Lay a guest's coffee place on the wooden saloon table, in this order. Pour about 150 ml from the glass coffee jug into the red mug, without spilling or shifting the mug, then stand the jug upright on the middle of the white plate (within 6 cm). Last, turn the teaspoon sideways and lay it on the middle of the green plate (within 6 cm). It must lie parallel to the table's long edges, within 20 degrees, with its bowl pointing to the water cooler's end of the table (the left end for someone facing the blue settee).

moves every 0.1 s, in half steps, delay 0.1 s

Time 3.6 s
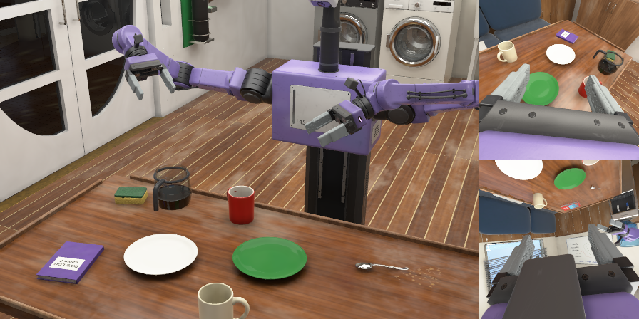C524 R439625653547558433582501558094e446640752 L548639601412542477476505597094e678621628

hold
R501504497504500499500
R498512494511502498500
R497528485521506495500
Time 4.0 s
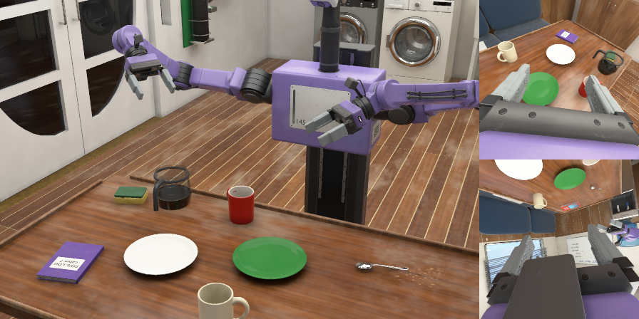C524 R439626653547558433582500558094e445640752 L548639601412542477476505597094e678621628

R493546476534510494500
R491568465550516492500
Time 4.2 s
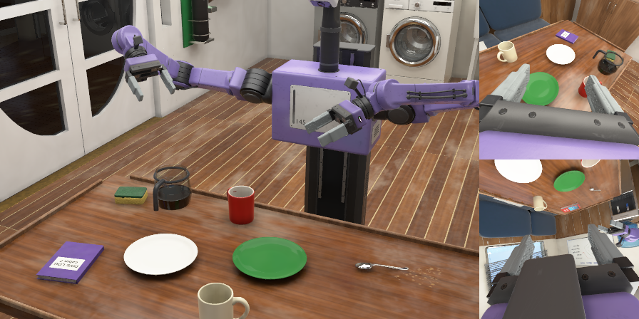C524 R439628652547561436582496557094e445638750 L548639601412542477476505597094e678621628

R490584456565520492500
R489598452575526493500
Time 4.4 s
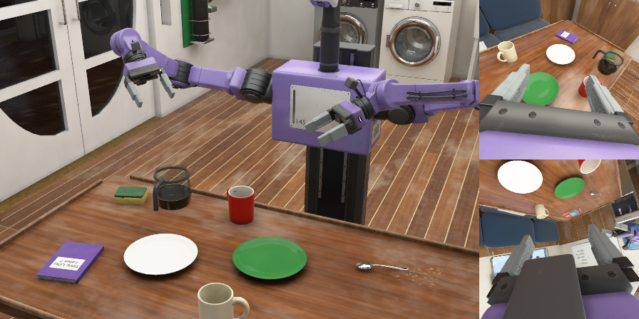C524 R438633649546568443584487552094e444635746 L547639601412542477476505597094e678621628

R488604450579530495500
R486608451579534500500
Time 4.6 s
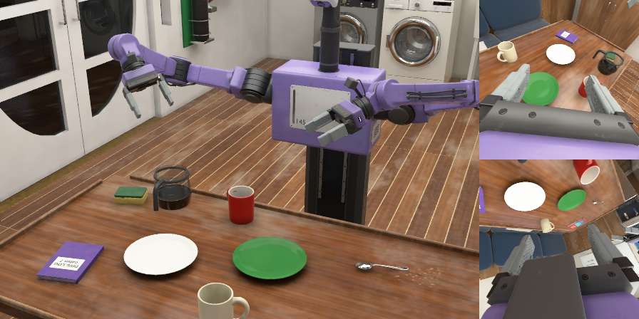C524 R438640646544577454587476543094e443630740 L547639601412542477476505597094e678621628

R486608454580536504462
R486608458579540510500
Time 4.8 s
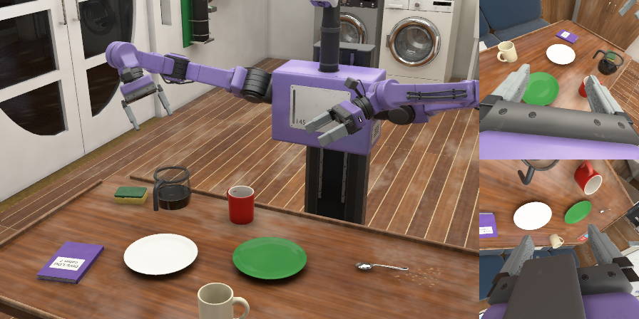C524 R436649642541585468590467529094e442626732 L547639601412542477476505597094e678621628

R486608461578540515500
R486608466576542519500
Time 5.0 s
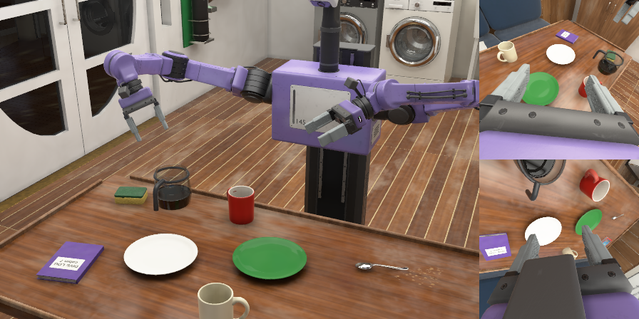C524 R436655639538590479592465517059e443624727 L547639601412542477476505597094e678621628

R487610470573542523500
R489610476570542528500
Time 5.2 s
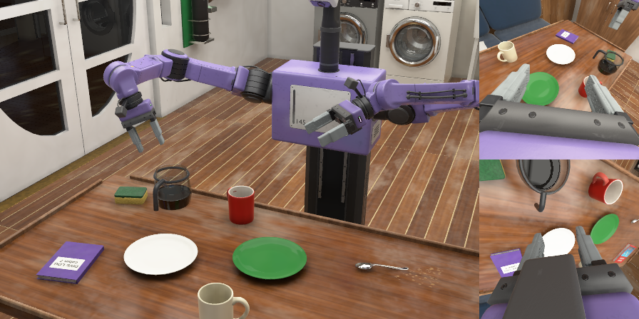C524 R435663636533594495594467499056e444622718 L547639601412542477476505597094e678620628

R492612481565538531500
R495606489556534530500
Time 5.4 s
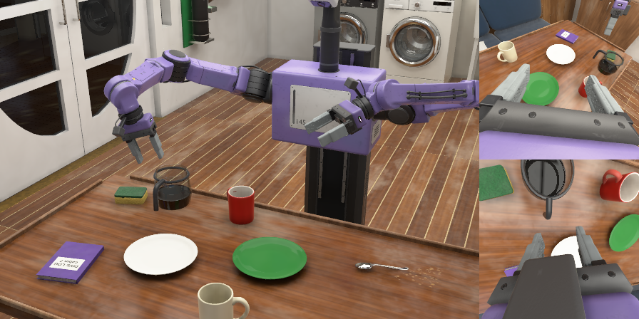C524 R434672634527596510595475483056e446621708 L547639601412542477476505597094e678620628

R497598495545528527500
R500580500532520519500
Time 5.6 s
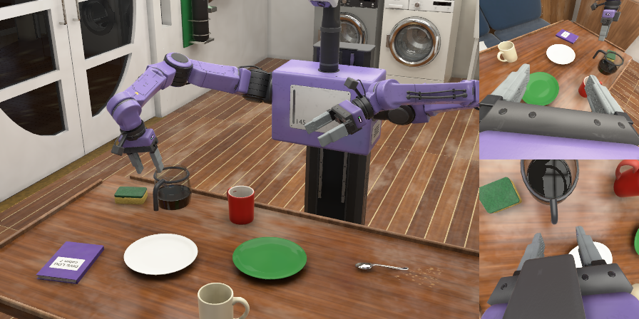C524 R433682633520594526594489468056e449623696 L548639601412542477476505597094e678621628

R502560503521512513500
R502538503
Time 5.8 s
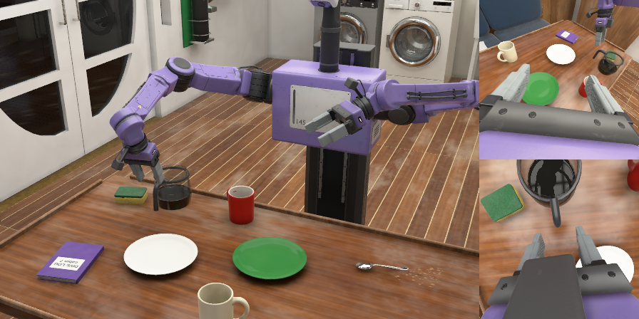C524 R433689633517593534592497462056e450625692 L547639601412542477476505597094e678621628

R499522503
hold
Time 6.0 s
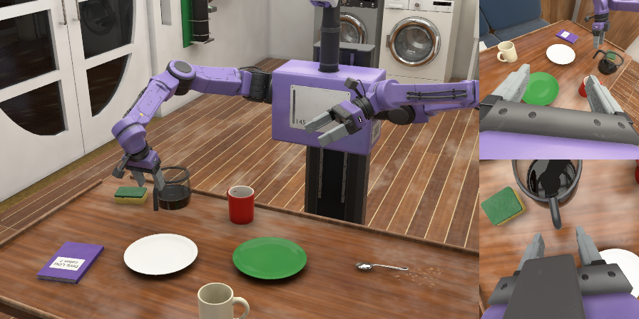C524 R433692633516592536592500461056e451626692 L547639601412542477476505597094e678621628

hold
R500500500
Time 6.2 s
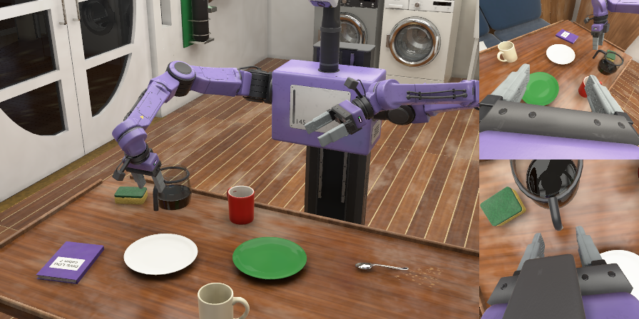C524 R433692633516592536592500461056e451626692 L547639601412542477476505597094e678621628

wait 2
R501502502
R502508503
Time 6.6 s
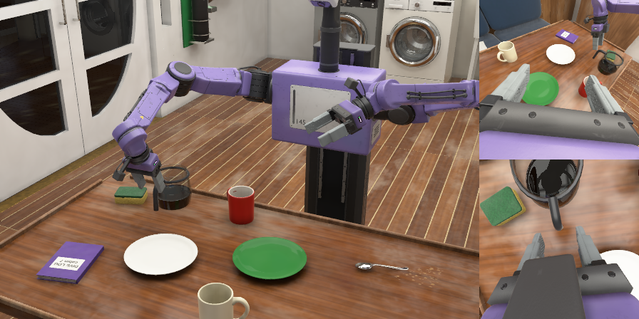C524 R433693633516592536592500461056e451626692 L547639601412542477476505597094e678621628

R504522509
R506536515
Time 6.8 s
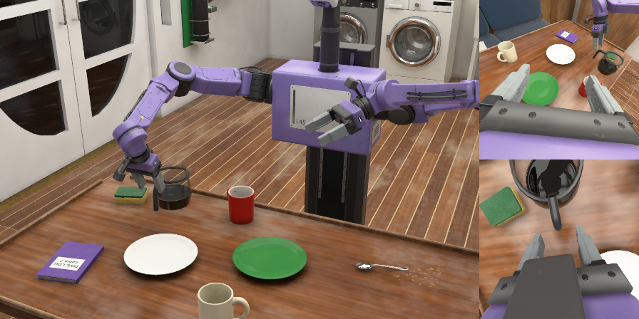C524 R433693634516592536592500461056e450626692 L548639601412542477476505597094e678621628

R509552520
R510564525
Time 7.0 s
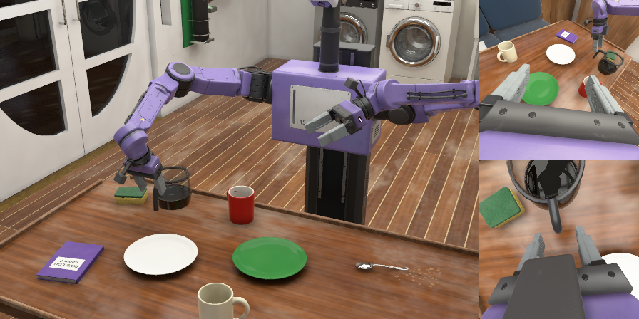C524 R434696635516592536592500461056e450627693 L548639601412542477476505597094e678621628

R512568528
R511568527
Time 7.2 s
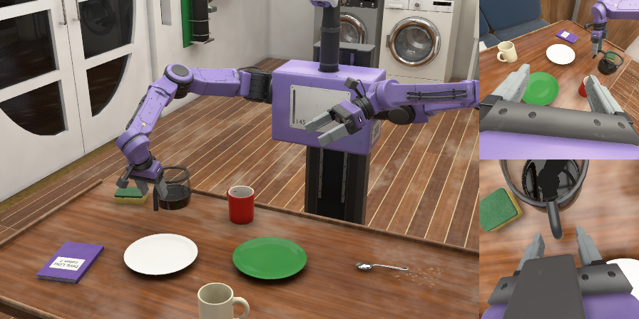C524 R435702637516592536592500461056e448630695 L547639601412542477476505597094e678621628

R511560524
R509550520
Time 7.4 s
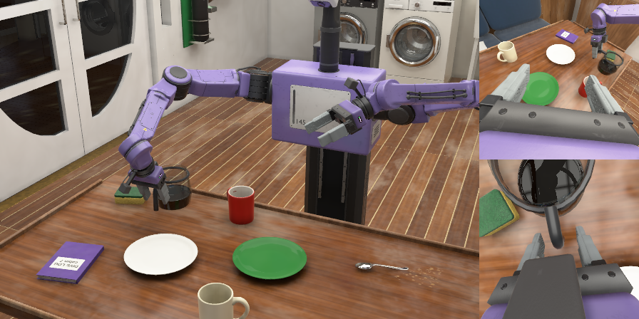C524 R435707639516592536592500461056e447632697 L547639601412542477476505597094e678621628

R507536514
R504524509
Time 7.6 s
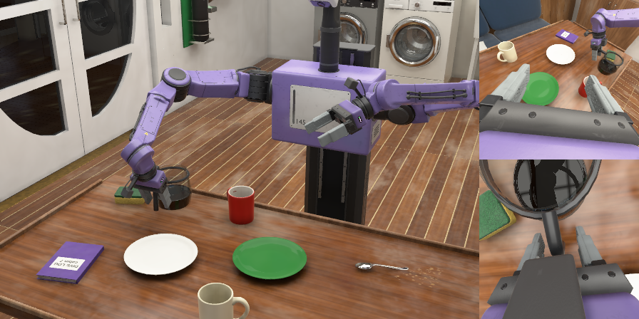C524 R436711641516592536592500461056e446633698 L547639601412542477476505597094e678621628

R503514505
hold
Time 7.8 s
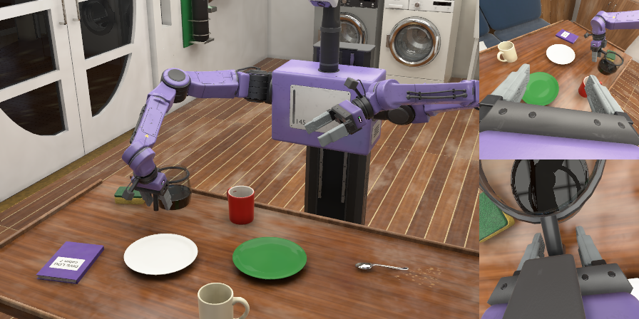C524 R436712641516592536592500461056e446633698 L547639601412542477476505597094e678621628

R501502502
R500500500500500500460
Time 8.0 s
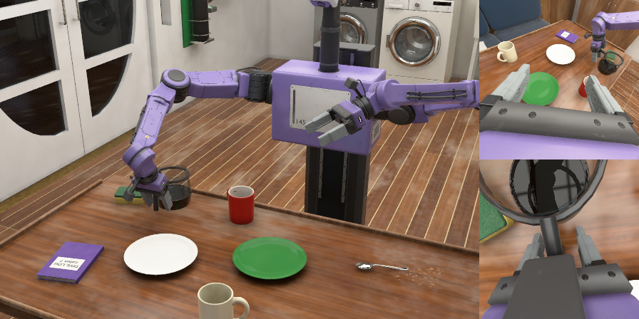C524 R436712641516592536592500461056e446634698 L547639601412542477476505597094e678621628

R500500500500500500460
R500500500500500500460
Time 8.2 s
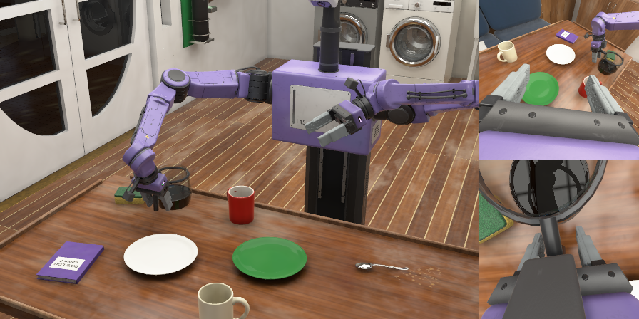C524 R436712641516592536592500461024e446634698 L547639601412542477476505597094e678621628

R500500500500500500476
hold
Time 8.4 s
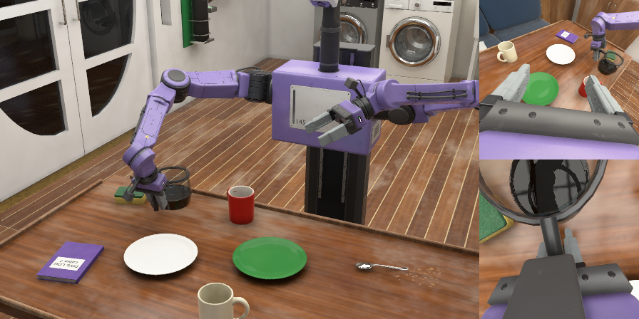C524 R436712641516592536592500461020e446634698 L547639601412542477476505597094e678621628

hold
hold
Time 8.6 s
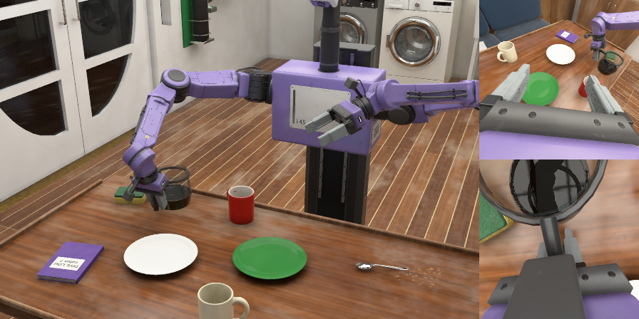C524 R436712641516592536592500461020e446634698 L547639601412542477476505597094e678621628

R501496502498500501500
R501492502495500503500
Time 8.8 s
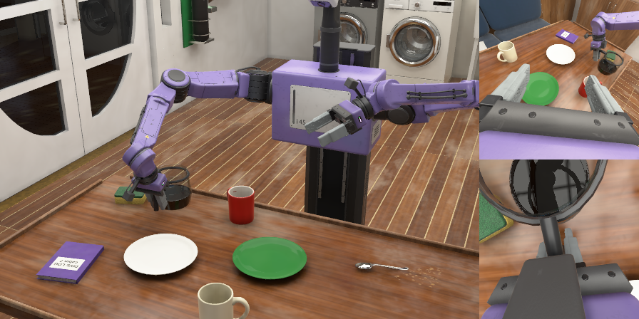C524 R436712641516592536592500461020e446634698 L547639601412542477476505597094e678621628

R502484506489500505500
R503474508481500508500
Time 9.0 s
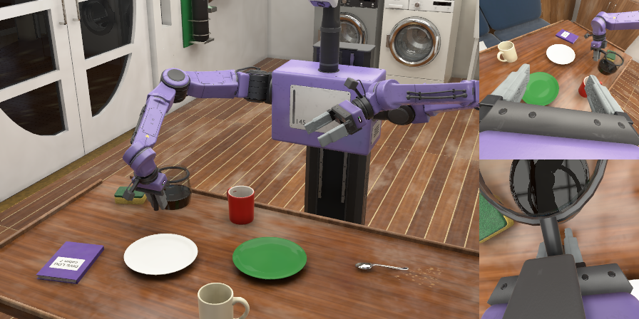C524 R436712641515592535592500461020e446633699 L547639601412542477476505597094e678621628

R503464512475500510500
R506454515470500513500
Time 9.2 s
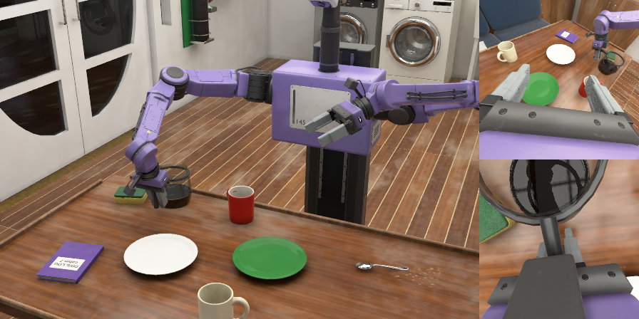C524 R437709642512595528592500461020e444632706 L547639601412542477476504597094e678621628

R507446517470500513500
R510436518472500512500
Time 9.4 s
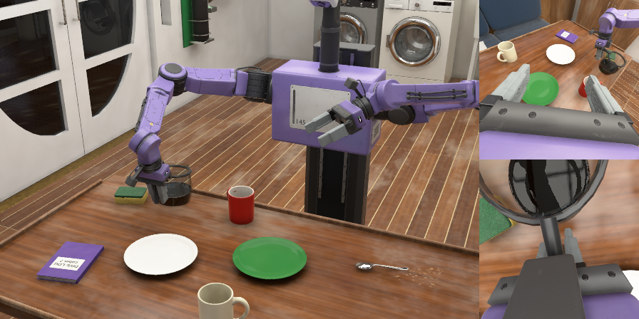C524 R437706643508598519592500461020e442631713 L547639601412542477476504597094e678621628

R510420515475500510500
R509412513481500508500
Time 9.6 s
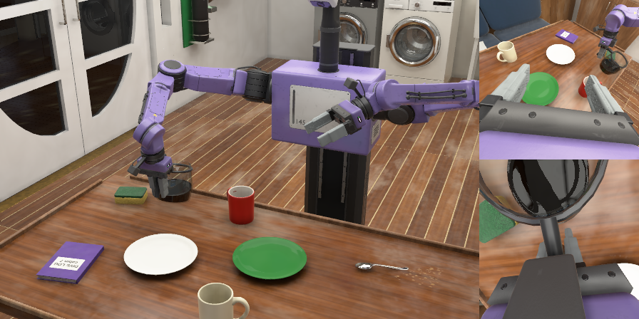C524 R437701644505599511592500461020e441631721 L547639601412542477476505597094e678621628

R508414512485500506500
R507422510491500504500
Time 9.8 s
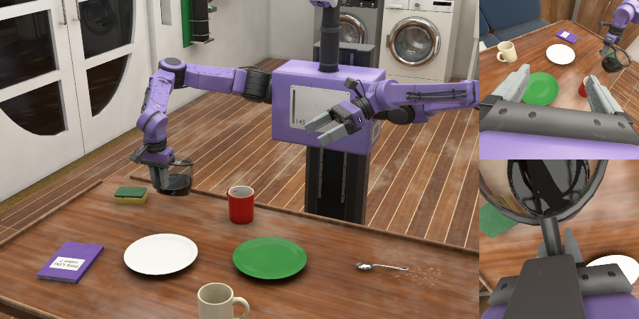C524 R438694645502600506592500461020e441630725 L547639601412542477476505597094e678621628

R503436508492500503500
R503452505
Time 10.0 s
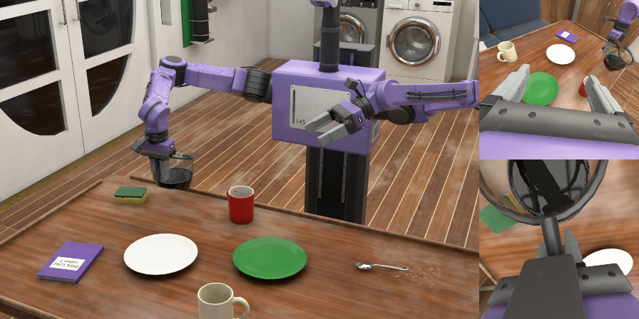C524 R438690646501600503592500461020e442629727 L547639601412542477476505597094e678621628

R502468503498500501500
hold
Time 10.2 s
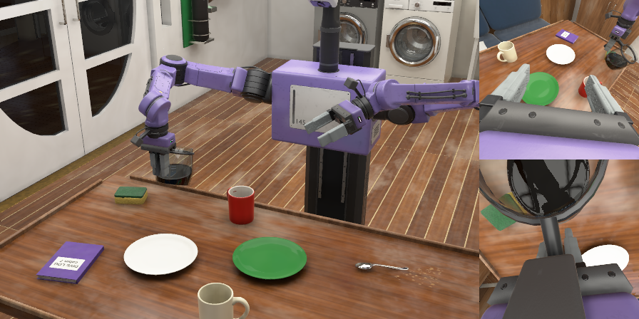C524 R438687646501600501592500461020e442629729 L547639601412542477476505597094e678621628

hold
hold
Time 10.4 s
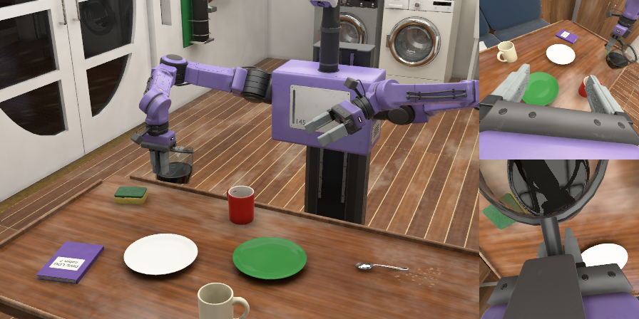C524 R438686646500600501592500461020e442629730 L547639601412542477476505597094e678621628

R501494502503500498500
hold
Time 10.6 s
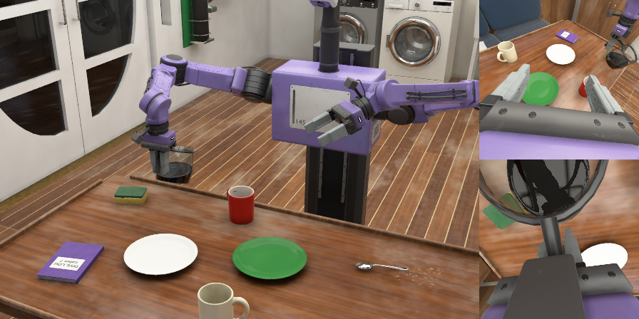C524 R438686646500600501592500461020e442629730 L547639601412542477476505597094e678621628

hold
R503496501504500499500
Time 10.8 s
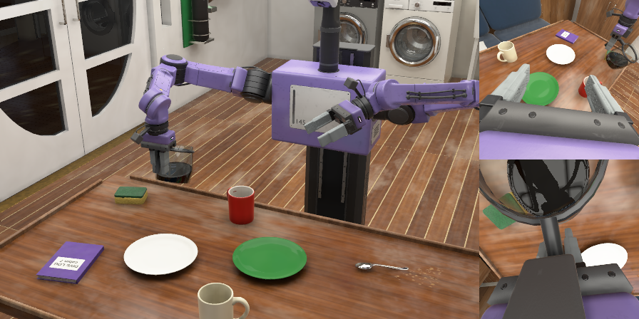C524 R438686646501600501592500461020e442629730 L547639601412542477476505597094e678621628

R508492497
R513488494504498499500
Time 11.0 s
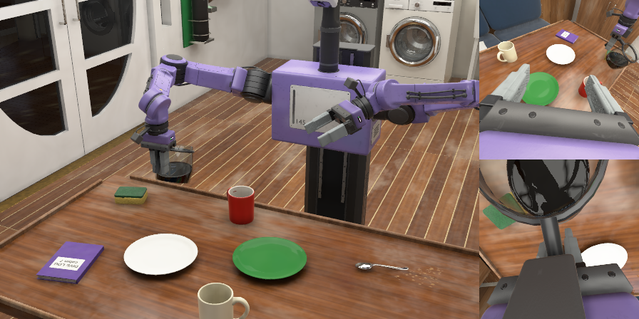C524 R438686646501600501592500461020e442629730 L547639601412542477476505597094e678621628

R523478484503494498500e500496478
R533470473503490498500e501490473
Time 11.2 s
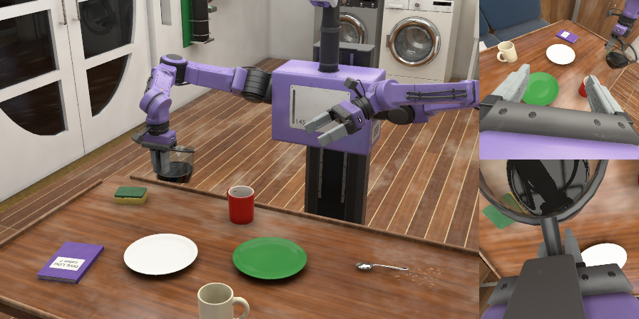C524 R440685645500600501592500462020e442628728 L547639601412542477476505597094e678621628

R548462460502486499500e503484462
R559458448498484501500e506474452
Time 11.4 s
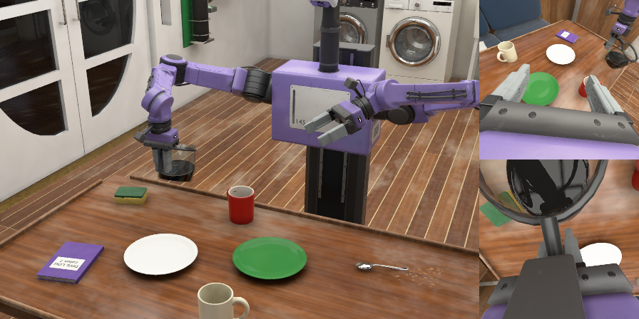C524 R442682643501600501594500465020e442627726 L547639601412542477476505597094e678620628

R573450436496482501500e511466444
R584446428494478502500e515460437
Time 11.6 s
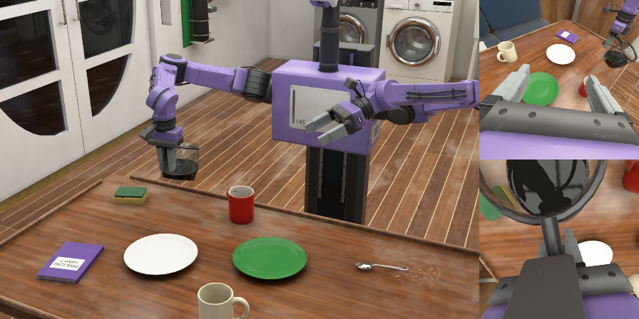C524 R447679638500600500595500469020e442625722 L547639601412542477476505597094e678621628

R593444420491476501500
R598446417489474502500
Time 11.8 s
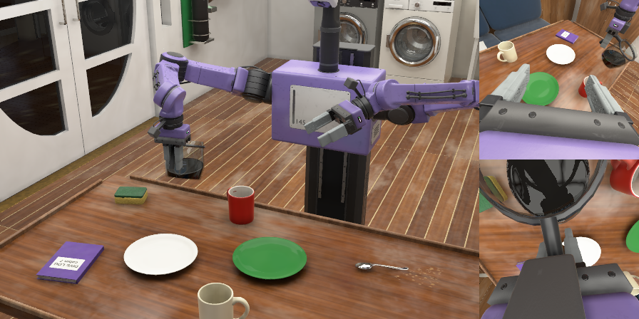C524 R452676634500600498596500473020e443624720 L547639601412542477476505597094e678621628

R600450413487474502500
R602454412484474501500
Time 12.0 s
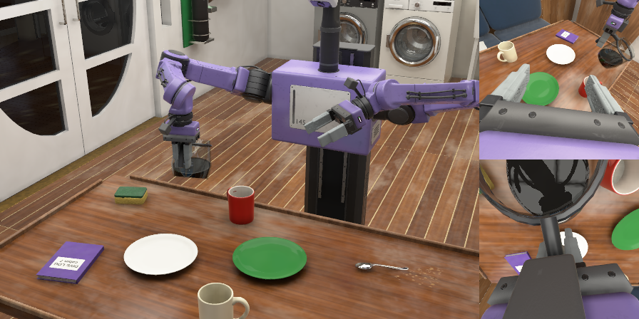C524 R461671625499600493598500481020e445620711 L547639601412542477476505597094e678621628

R605460412482474502500
R607464411481474501500
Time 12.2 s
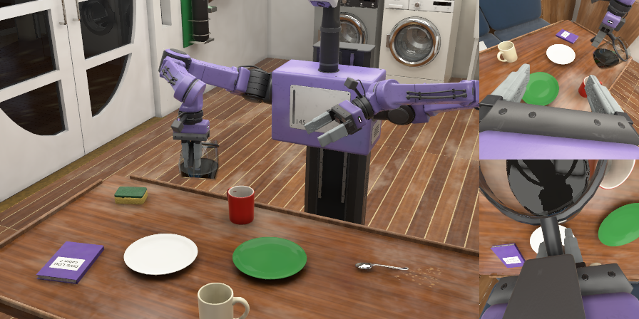C524 R467669620499599490599499486020e446619708 L547639601412542477476505597094e678621628

R609468412481474501500
R609474412480474499500
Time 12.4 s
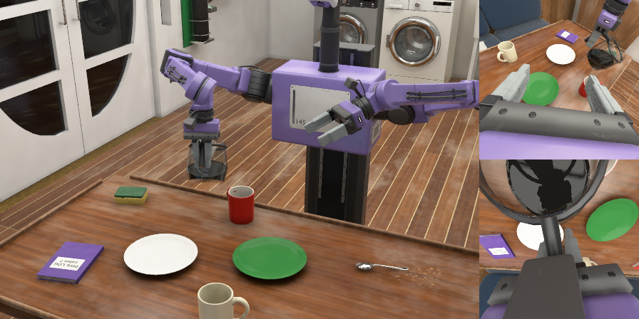C524 R477666612500599483600499495020e450617700 L547639601412542477476505597094e678621628

R610480413480472499500
R611488418480472499500
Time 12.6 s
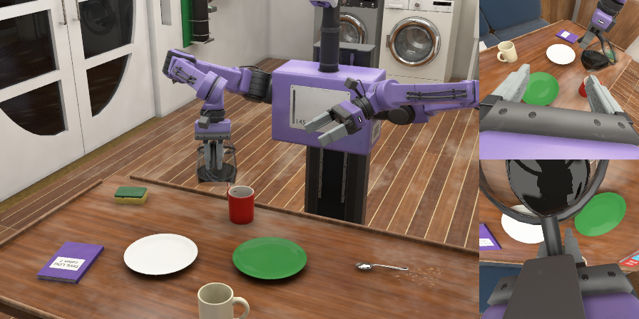C524 R483665606501598479600499500020e451616697 L547639601412542477476505597094e678621628

R609500429482472498500
R603512442482472498500
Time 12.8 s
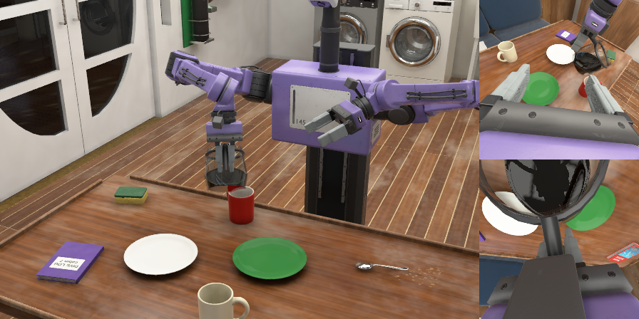C524 R494665598503596472600499509020e455616689 L547639601412542477476505597094e678621628

R593522459483474497500
R579530473483476497500
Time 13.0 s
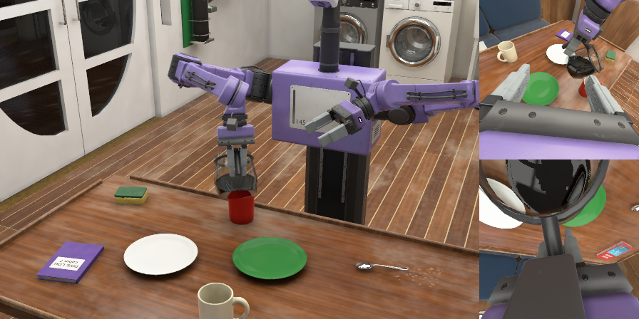C524 R502666594506594467599499517020e457618686 L547639601412542477476505597094e678621628

R560532489486480497500
R546532500489484498500
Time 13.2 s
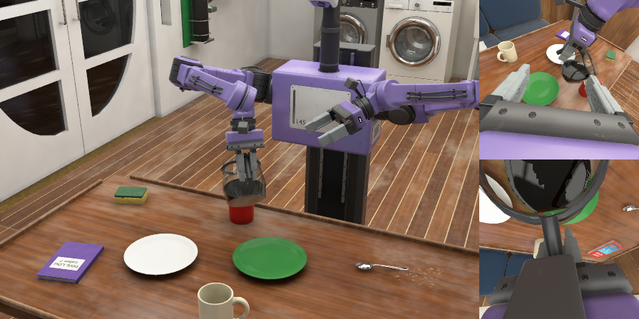C524 R507669593509593463597499522020e457620684 L547639601412542477476505597094e678621628

R528524510493488497500
R517518515496492498500
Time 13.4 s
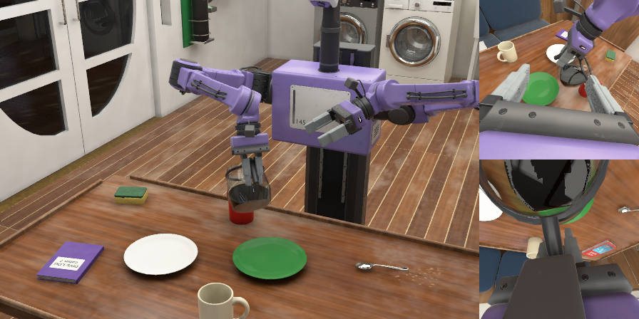C524 R510672593511591461597499526020e457621684 L547639601412542477476504597094e678621628

R508510512
R503504508
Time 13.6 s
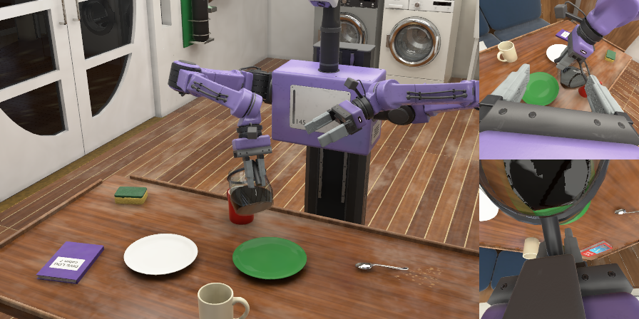C524 R511673594512591460596499528020e456622685 L547639601412542477476505597094e678621628

R501500504501498502500
hold
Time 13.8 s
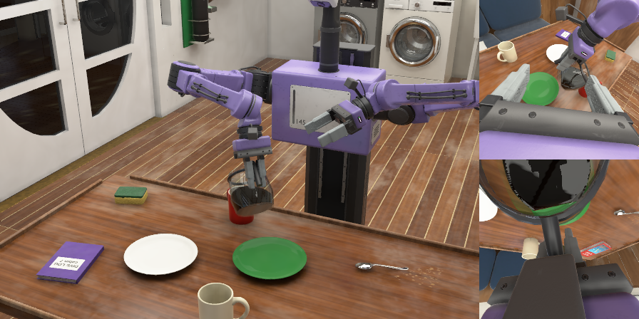C524 R511673594512591460596499528020e456622685 L547639601412542477476505597094e678621628

hold
hold
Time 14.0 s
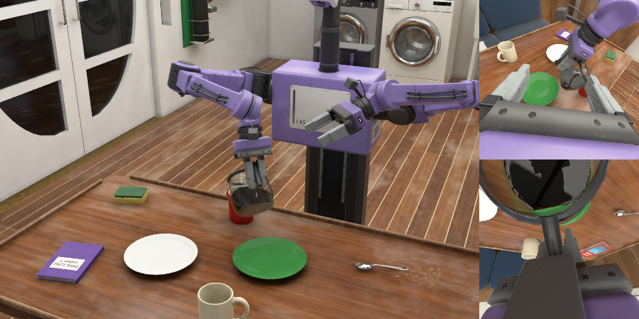C524 R511673594512591460596500528020e456622685 L547639601412542477476504597094e678621628

hold
hold
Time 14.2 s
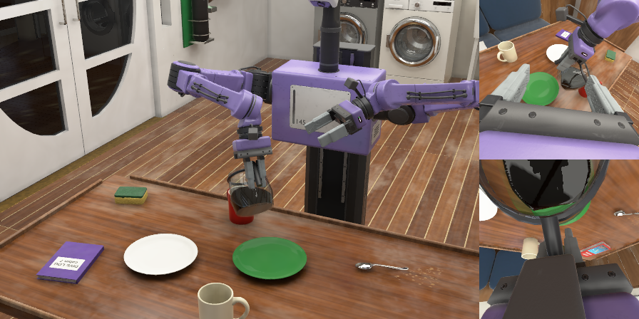C524 R511673594512591460596500528020e456622685 L547639601412542477476505597094e678621628

R501496504
hold
